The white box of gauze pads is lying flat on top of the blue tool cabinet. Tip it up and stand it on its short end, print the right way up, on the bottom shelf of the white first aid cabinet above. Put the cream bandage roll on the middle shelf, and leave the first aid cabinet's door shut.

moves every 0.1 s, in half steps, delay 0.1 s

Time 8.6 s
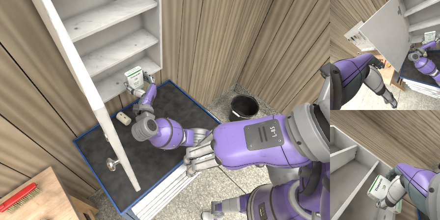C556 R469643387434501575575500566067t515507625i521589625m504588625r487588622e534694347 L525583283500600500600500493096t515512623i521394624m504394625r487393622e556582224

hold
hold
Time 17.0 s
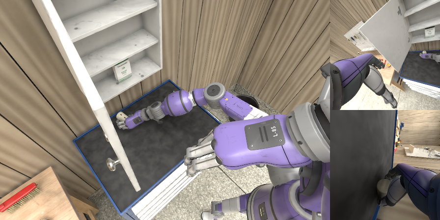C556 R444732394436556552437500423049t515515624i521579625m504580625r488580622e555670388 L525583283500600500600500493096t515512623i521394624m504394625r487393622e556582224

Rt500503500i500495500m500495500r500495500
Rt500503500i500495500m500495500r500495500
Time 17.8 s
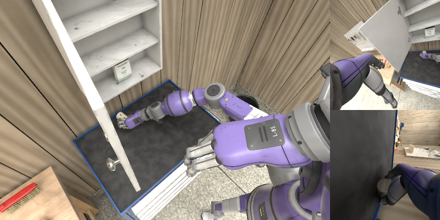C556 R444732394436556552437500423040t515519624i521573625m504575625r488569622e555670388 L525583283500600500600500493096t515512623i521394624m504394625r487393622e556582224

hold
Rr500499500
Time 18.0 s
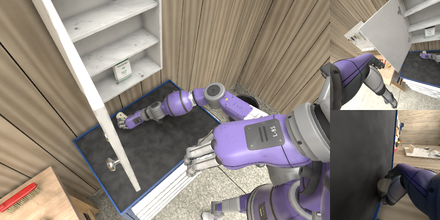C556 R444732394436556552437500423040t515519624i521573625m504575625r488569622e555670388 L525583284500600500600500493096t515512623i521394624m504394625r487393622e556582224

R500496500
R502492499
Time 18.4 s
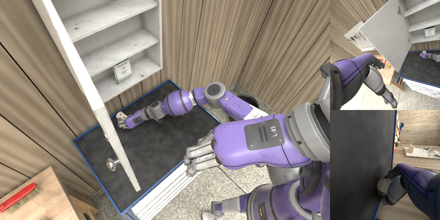C556 R444731394436556553436500423040t515519624i521573625m504574625r488568622e555669389 L525583284500600500600500493096t515512623i521394624m504394625r487393622e556582224

R532474464
R544466451
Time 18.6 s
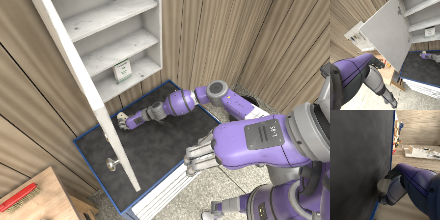C556 R446728391436556553436500423040t515519624i521573625m504574625r488568622e557669390 L525583284500600500600500493096t515512623i521394624m504394625r487393622e556582224

R550454449
R549440452498502501500
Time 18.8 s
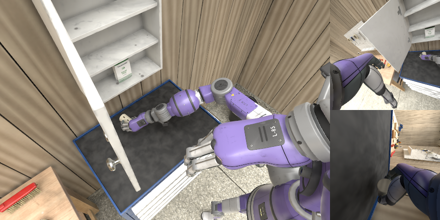C556 R452725385436556553436500423040t515519624i521573625m504574625r488568622e562668393 L525583284500600500600500493096t515512623i521394624m504394625r487393622e556582224

R543420462498504501500
R537410472500504500500e534454520
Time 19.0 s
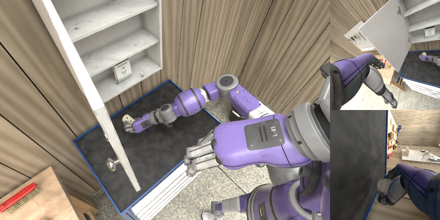C556 R457717380437556553436499423040t515519624i521573625m504574625r488568622e568666396 L525583284500600500600500493096t515512623i521394624m504394625r487393622e556582224

R535402481500504500500e529452516
R532396484500504500500
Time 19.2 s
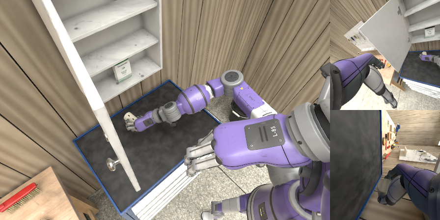C556 R462704377437556554434499425040t515519624i521573625m504574625r488568622e573658399 L525583283500600500600500493096t515512623i521394624m504394625r487393622e556582224

R529396486500504500500
R528394489500506500500
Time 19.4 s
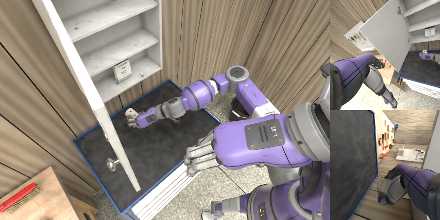C556 R465695376438556555433499425040t515519624i521573625m504574625r488568622e575657400 L525583283500600500600500493096t515512623i521394624m504394625r487393622e556582224

R526390493
R522390495499504498500
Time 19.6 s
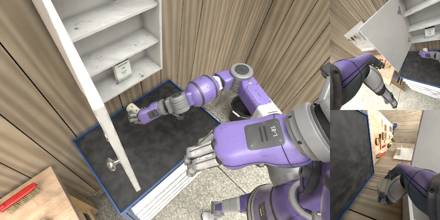C556 R468684375439556556432499427040t515519624i521573625m504574625r488568622e578654401 L525583284500600500600500493096t515512623i521394624m504394625r487393622e556582224

R518392499499506498500
R515394503500506500500
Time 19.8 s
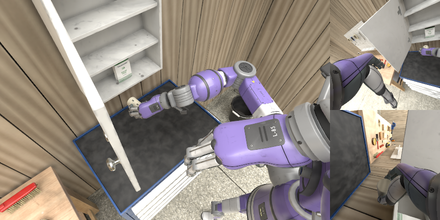C556 R470672375440556557431499428040t515519624i521573625m504574625r488568622e579651401 L525583284500600500600500493096t515512623i521394624m504394625r487393622e556582224

R511392508501506502500
R509388511
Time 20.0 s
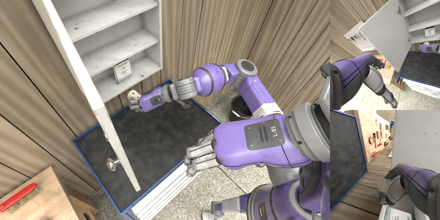C556 R472660375441556558429499429040t515519624i521573625m504574625r488568622e579649401 L525583283500600500600500493096t515512623i521394624m504394625r487393622e556582224

R506390515500504500500e482464492
R504392516500506500500e478460489
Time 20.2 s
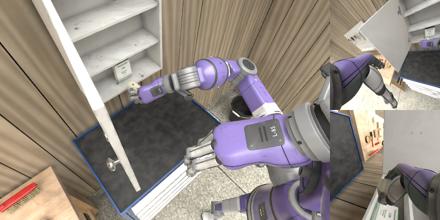C556 R473648377442556559428499430040t515519624i521573625m504574625r488568622e577646401 L525583283500600500600500493096t515512623i521394624m504394625r487393622e556582224

R502390520500506500500
R500394521500506500500
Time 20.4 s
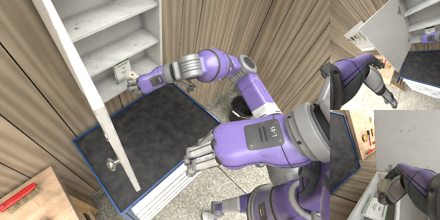C556 R473636379443556561427499432040t515519624i521573625m504574625r488568622e575642399 L525583283500600500600500493096t515512623i521394624m504394625r487393622e556582224

R499412519
R500428516501504502500
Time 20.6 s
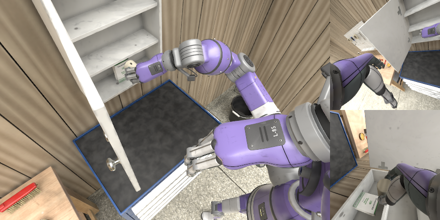C556 R473625381445556561426499433040t515519624i521573625m504574625r488568622e572637398 L525583283500600500600500493096t515512623i521394624m504394625r487393622e556582224

R499454510
R498474505
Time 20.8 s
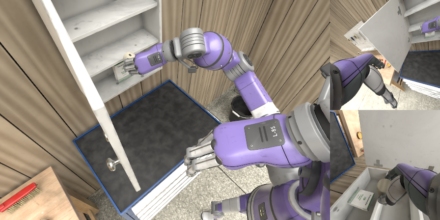C556 R473618383445556562425499434040t515519624i521573625m504574625r488568622e569634396 L525583283500600500600500493096t515512623i521394624m504394625r487393622e556582224

R499490503
hold
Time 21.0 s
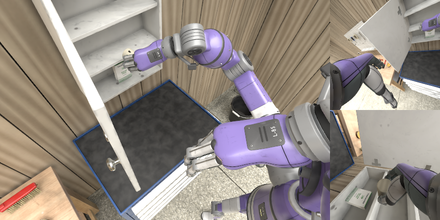C556 R473616383445556562425499434040t515519624i521573625m504574625r488568622e568633395 L525583283500600500600500493096t515512623i521394624m504394625r487393622e556582224

hold
R496500505
R491500509
